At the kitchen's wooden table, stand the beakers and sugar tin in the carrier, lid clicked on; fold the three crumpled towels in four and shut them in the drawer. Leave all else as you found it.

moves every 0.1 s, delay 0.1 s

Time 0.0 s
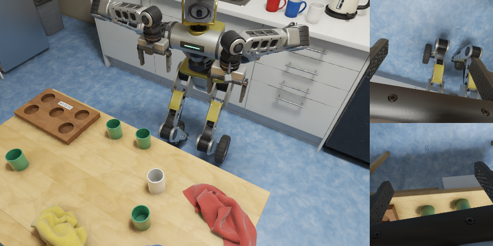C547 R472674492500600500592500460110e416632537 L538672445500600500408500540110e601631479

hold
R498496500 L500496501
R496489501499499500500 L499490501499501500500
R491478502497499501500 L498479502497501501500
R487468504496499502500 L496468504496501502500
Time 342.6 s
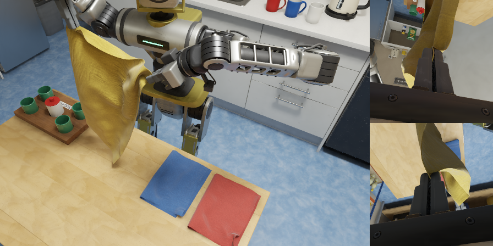C547 R429593421518598488553500585002e385565486 L479616401430564533457500409002e584603398

R489512515499497498500 L508475496493502485500
R489512514500496498500 L505477497493502484500
R490512513500496498500 L502480498493502485500e477468498
R492510511499497498500 L501483498494502487500
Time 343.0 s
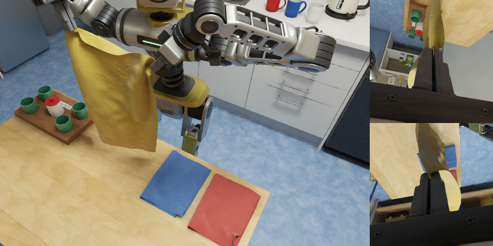C547 R425597427521597488549500587002e380569490 L482607400446580527456500410002e578594397

R494508510 L501486498495502489500
R495506507500499499500e490510503 L500490499496501493500
R496505505e491510500 L500493499498500496500
R498503502500499500500e495506499 L500496499
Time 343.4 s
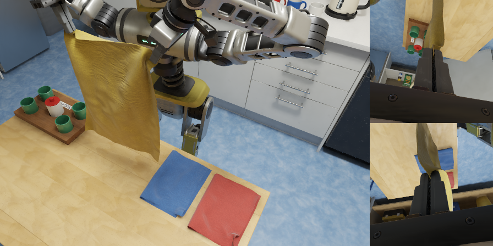C547 R423601430524596488547500588002e375574494 L482602399458588522454500411002e570584397

hold
L500500500500501500500
L500500500
hold
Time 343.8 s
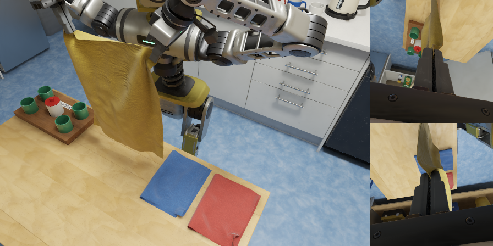C547 R422601431523596488547500588002e374576494 L482601399459589522454500411002e569583397

hold
hold
hold
hold
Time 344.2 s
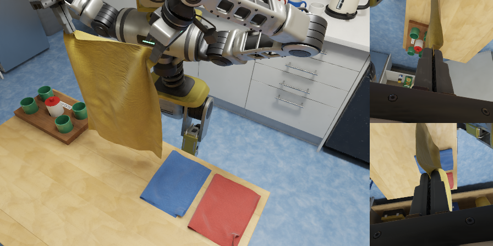C547 R422601431523596488547500588002e374576494 L482601399459589522454500411002e569583397

hold
hold
hold
hold
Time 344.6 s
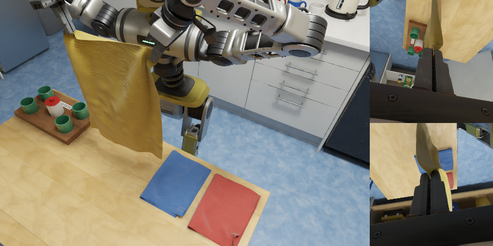C547 R422601431523596488547500588002e374576494 L482601399459589522454500411002e569583397

hold
hold
hold
hold
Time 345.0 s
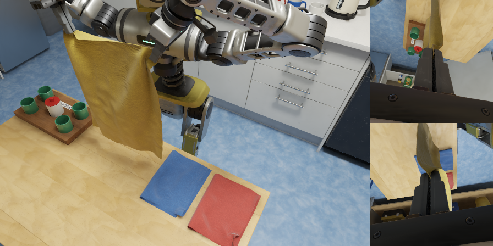C547 R422601431523596488547500588002e374576494 L482601399459589522454500411002e569583397

hold
hold
hold
hold
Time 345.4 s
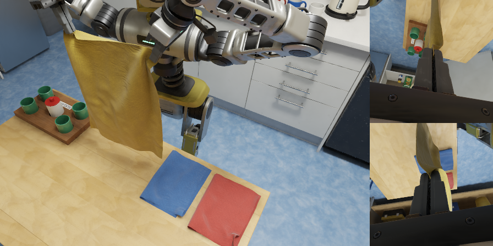C547 R422601431523596488547500588002e374576494 L482601399459589522454500411002e569583397

hold
hold
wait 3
B500500499
B500500495
